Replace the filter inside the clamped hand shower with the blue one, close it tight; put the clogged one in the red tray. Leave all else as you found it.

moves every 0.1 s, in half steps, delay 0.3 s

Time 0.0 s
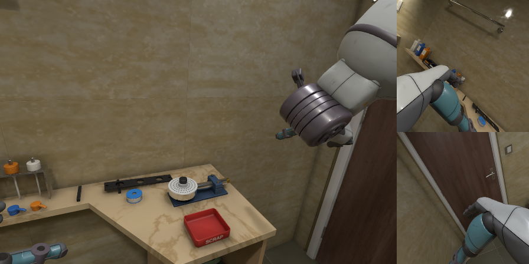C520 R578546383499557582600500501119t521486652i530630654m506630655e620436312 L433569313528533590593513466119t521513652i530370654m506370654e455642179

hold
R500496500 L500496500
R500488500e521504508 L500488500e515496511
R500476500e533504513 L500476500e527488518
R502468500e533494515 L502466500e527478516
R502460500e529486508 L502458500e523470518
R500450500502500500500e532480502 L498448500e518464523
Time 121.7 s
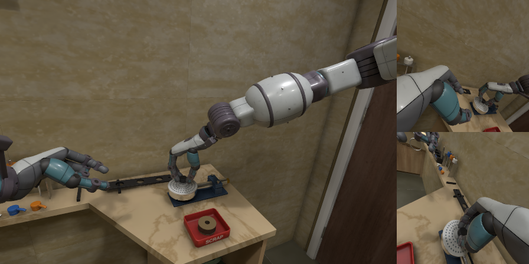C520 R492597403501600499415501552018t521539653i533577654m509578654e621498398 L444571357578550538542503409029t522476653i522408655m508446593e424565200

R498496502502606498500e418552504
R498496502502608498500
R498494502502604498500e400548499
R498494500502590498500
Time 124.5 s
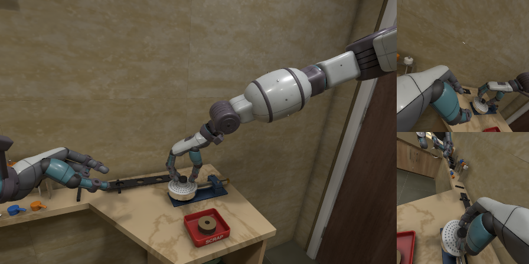C520 R493596403500600500401500513032t521531653i533584654m509584655e618486401 L444572357578550538542503409029t522476653i522408655m508446593e424565200

R500500502500464500500e502530496
R502502502500464500500
R502502502498460500500
R500500500498450498500
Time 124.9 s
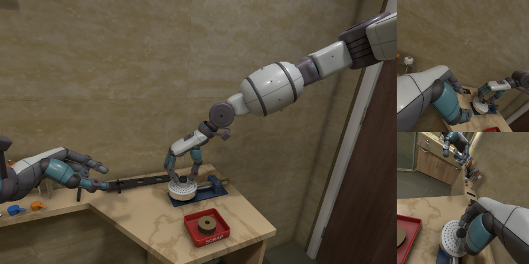C520 R492596404500600501401500485032t521531653i533584654m509584655e615484401 L444571357578550538542503409029t522476653i522408655m508446593e424565200

R498500500500440500500
R496500502500434500500
R498500502500420500500e436528507
R498500502500402498500
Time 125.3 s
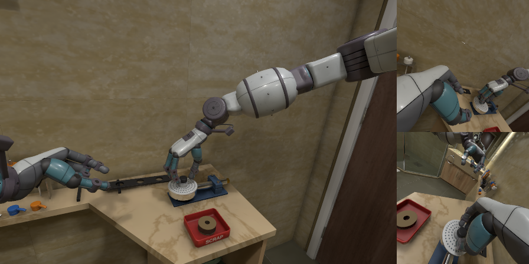C520 R493596404500600500413500450032t521531653i533584654m509584655e613493401 L444571357578550538542503409029t522476653i522408655m508446593e424565200

R496500500500392498500e388514509
R494502500500388496500
R494500502502388496500e378496504
R496500500504388496500
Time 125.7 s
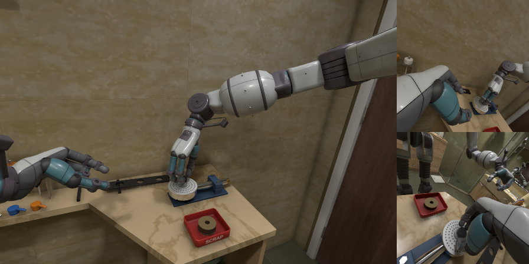C520 R493596404499600500455499411032t521531653i533584654m509584655e602498402 L444571358578550538542503409029t522476653i522408655m508446593e424565200

R498500500504388496500e398484495
R498498500504388496500
R498498502504400496500e430474493
R498502500504416496500
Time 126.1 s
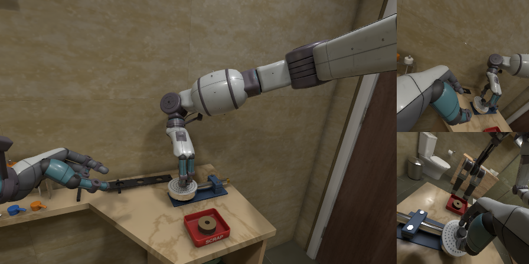C520 R492597404498600499545500411032t521531653i533584654m509584655e574498402 L444571358578550538542503409029t522476653i522408655m508446593e424565200

R498498502504446498500
R500500502504476498500
R502500502
hold
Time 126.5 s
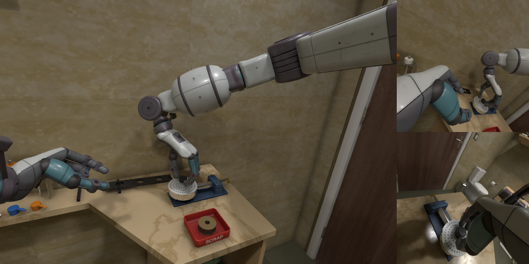C520 R491596404499600499588500452032t521531653i533584654m509584655e564495401 L444571357578550538542503409029t522476653i522408655m508446593e424565200

hold
hold
R500500502500502500500t500502500i501498500m500497500
R500500502500504500500t500505500i501495500m500495500
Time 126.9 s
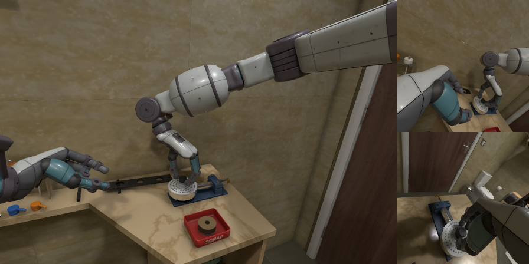C520 R492596404500600500589500454032t521531653i533584654m509584655e563494401 L444571358578550538542503409029t522476653i522408655m508446593e424565200

R500500500500506500500t500508500i500492500m500495500
Rt500505500i500496500m500495500
R500500500500504500500i500501500m500499500
R500500500500508500500t500502499i499498499m500498499
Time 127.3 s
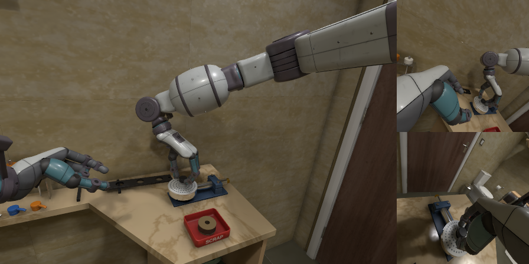C520 R492596404500600500588500452024t521536653i534580655m509581655e563495401 L444571357578550538542503409029t522476653i522408655m508446593e424565200

R500500502500526500500t501510497i499493498m500494497e508502500
R500500502500550500500t502514496i499490498m499491497
R500500502500578502500m499492497e540514504
R502502502500598502500t502515496i498490498m499491497
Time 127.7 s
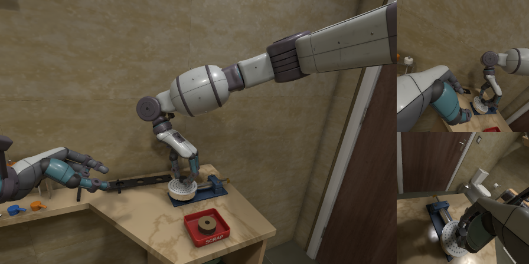C520 R492597404500600500583500444021t521538652i534579654m509579654e564495401 L444571357578550538542503409029t522476653i522408655m508446593e424565200

R502500502500608502500t502517495i498490497m500492497e584516508
R504500502498610502500t503520494i498489496m500491496
R502500502498612502500e610506503
R502500502500612504500
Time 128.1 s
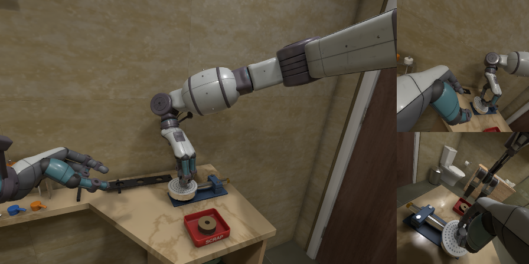C520 R492597404501600501530501405018t521539652i534578655m509577654e576498402 L444571357578550538542503409029t522476653i522408655m508446593e424565200

R504500500500612504500e620490494
R504500500500608504500
R502500500500594504500e592478490
R502500500500580504500
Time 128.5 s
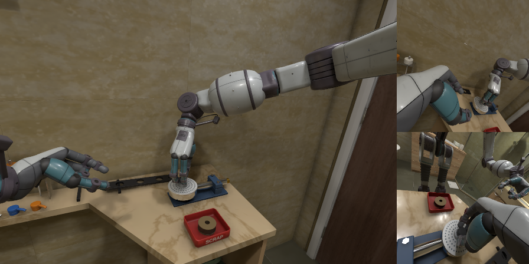C520 R492597404502600501450501413018t521539652i534578654m509577654e599498402 L444571357578550538542503409029t522476653i522408655m508446593e424565200

R502500500500572504500e550464496
R500500500500560504500
R500500498500546502500e508450504
R500500500500538502500
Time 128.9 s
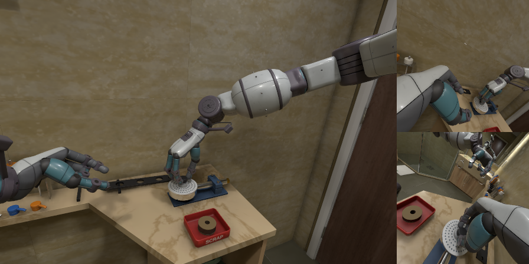C520 R493597404502600500411501454018t521539652i535578654m509578654e612494401 L444571357578550538542503409029t522476653i522408655m508446593e424565200

R500500498500538502500e502470502
R500500498500538500500t502517494m500492497e512494497
R500500498500538500500t503519494
R500500498502542500500
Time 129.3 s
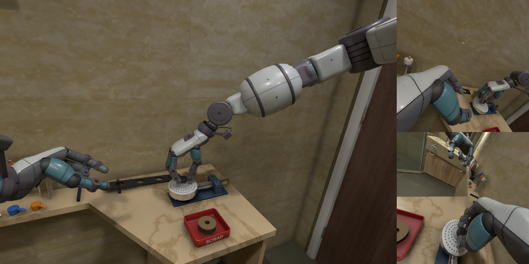C520 R493597404500600500400500491018t521539653i534578654m509577654e615483402 L444571357578550538542503409029t522476653i522408655m508446593e424565200

R498500498502546500500t503520494
R498500498500546500500
R500500498500546500500
R500500498502554500500
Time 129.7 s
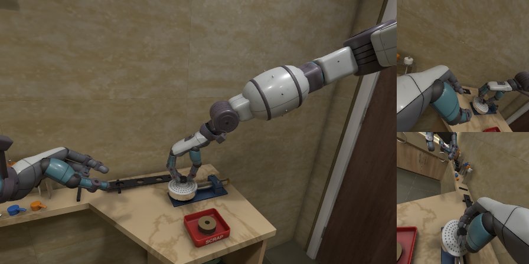C520 R493597404501600500401501517018t521539652i534577654m509578654e618486401 L444571358578550538542503409029t522476653i522408655m508446593e424565200

R498500498502572500500e494554492
R498500498502586500500
R498500500502596500500e448556501
R496500500502606500500t505520493m499491496
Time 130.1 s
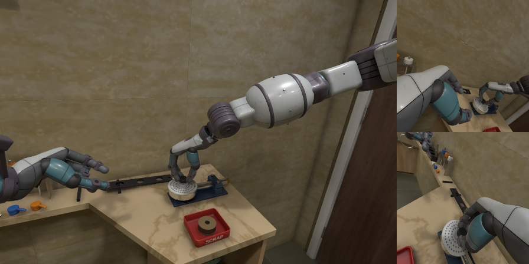C520 R493597404500600499415501553018t520539652i534577654m509578654e622497398 L444571358578550538542503409029t522476653i522408655m508446593e424565200

R496500500502610498500e404558503
R496500500502610496500
R496500500502598496500e402550495
R498500500502578496500
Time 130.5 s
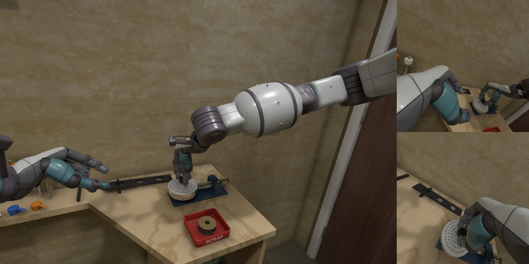C520 R492597403498600499483501598018t520539652i534577654m509577654e608512398 L444571357578550538542503409029t522476653i522408655m508446593e424565200

R498500500502546496500
R500500500500518496500
hold
hold
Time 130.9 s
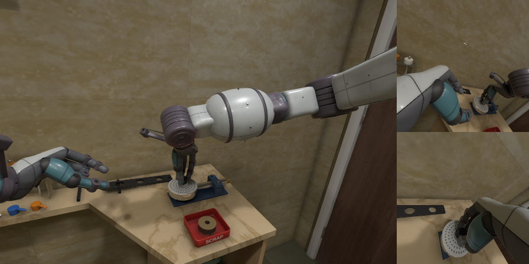C520 R492597403499600500538500593018t520539652i534577654m508578654e594520396 L444571357578550538542503409029t522476653i522408655m508446593e424565200

Rt505516496i498492498m500493498
R500500502500496498500t502506498i499497499m500497499
Rt500499500i500501500m500500499
R500500500500492498500m500501500
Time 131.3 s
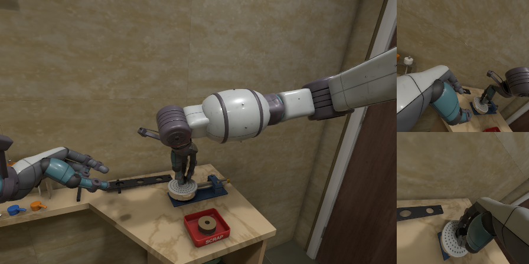C520 R492597403499600500539500592018t520539652i534577654m508578654e593521396 L444571357578550538542503409029t522476653i522408655m508446593e424565200

R500500500500478498500i500501500m500501500
R500500500498458500500t500500499i500501500m500501500e536474508
R502500500498428500500t500498500i500503500m500502500
R504500502498402500500t500497500i500503500m500504500e590446508
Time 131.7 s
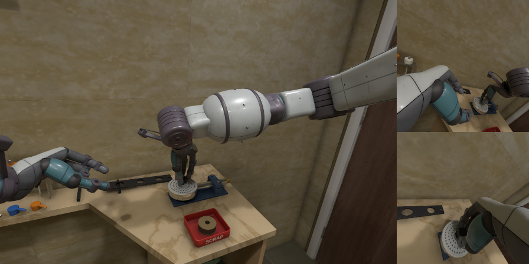C520 R492597404500600501531499595022t520537652i534578654m508579654e594519396 L444571357578550538542503409029t522476653i522408655m508446593e424565200

R506500500498390500500t500497500
R506498500498390502500m500502500e596440495
R504498500498396502500t501500500i500501500
R502498502498404502500t501499501i500502500e556444497
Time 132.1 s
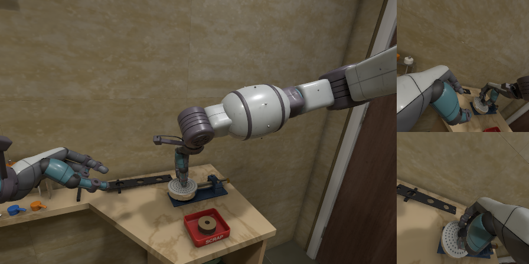C520 R492597404501600500477500597027t520534652i534581654m508582654e605512398 L444571357578550538542503409029t522476653i522408655m508446593e424565200

R502502502498418502500
R502498504498434502500m501501500
R502498502496444502500e494448510
R502500502496448500500i499501500
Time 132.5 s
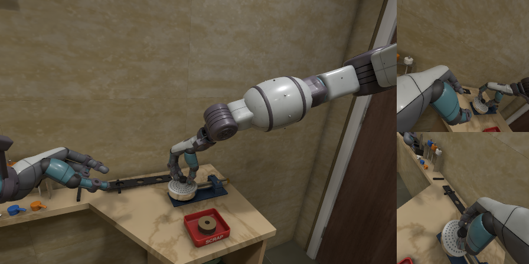C520 R492597403501600501417501556030t520533653i534583654m508583654e620500398 L444572357578550538542503409029t522476653i522408655m508446593e424565200

R500500502498450500500t501499500
R498500502498456500500
R498498504498462500500
R500498506500464500500
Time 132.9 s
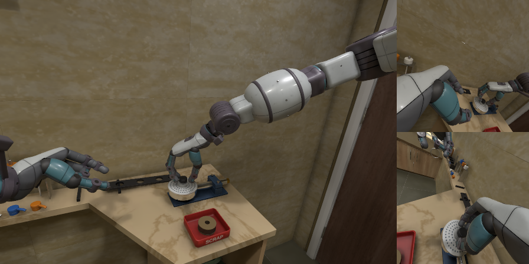C520 R493597403500600500401500512031t521532653i533584654m509584654e618487400 L444571357578550538542503409029t522476653i522408655m508446593e424565200

R500500502500464500500e498524498
R500500500498464498500e508550496
R502502502498462498500
R500502502500450500500
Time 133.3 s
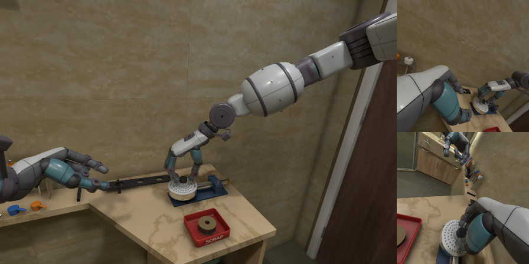C520 R493596404500600501401500488032t521531653i533584654m509584654e614482402 L444571357578550538542503409029t522476653i522408655m508446593e424565200

R496496502500440502500
R498500500498434500500e458530502
R498502500500420498500
R496500502502402498500e406520511
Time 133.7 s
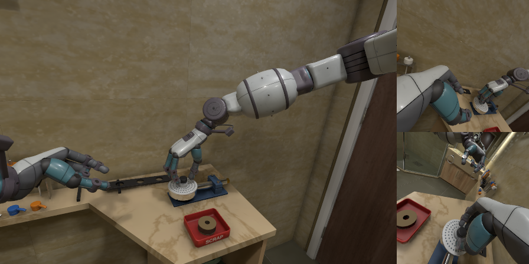C520 R493596404500600500413500451032t521531653i533584654m509584654e613494401 L444571358578550538542504409029t522476653i522408655m508446593e424565200

R498504500500392498500
R496502502500388496500e378506506
R494500502502388496500
R496498500502388496500e384488498
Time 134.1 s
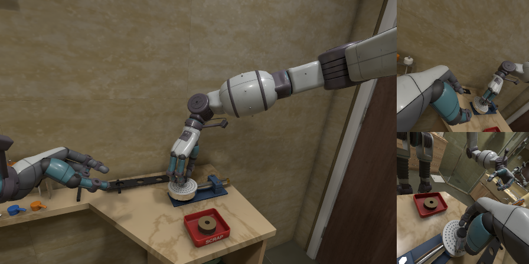C520 R493597404499600500455500411032t521531653i533584654m509584654e602498402 L444572357578550538542503409029t522476653i522408655m508446593e424565200

R500502498504388496500
R498500500504388496500e410478494
R498498502504398496500
R498498502504416496500e448476495
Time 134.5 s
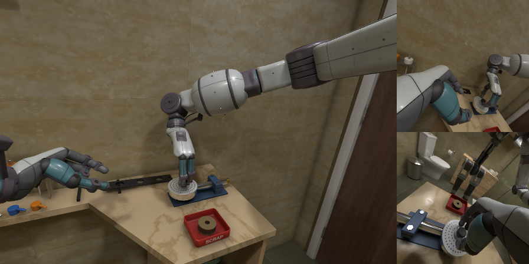C520 R492597404498600499545500411032t521531653i533584654m509584654e574499402 L444572357578550538542503409029t522476653i522408655m508446593e424565200

R500500502504446496500
R500500502504478498500
hold
hold
